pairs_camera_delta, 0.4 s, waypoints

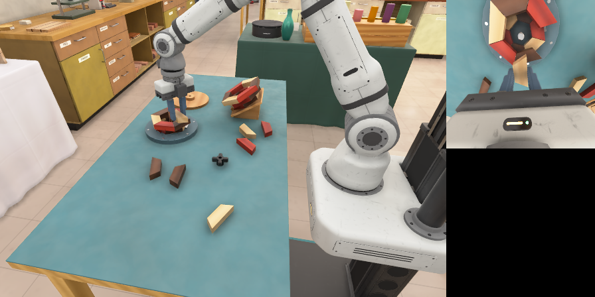R -146 -110 857, 0 81 59, 77 -37 51, 27. Base. Camera 513, 0 -81 -59

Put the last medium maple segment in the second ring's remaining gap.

position x=+10 y=-37 z=+61 rotation rx=+0.3 ry=+14.8 rz=+11.0 grip=-27 | base forward=+0 left=+0 turn_left=+0.0
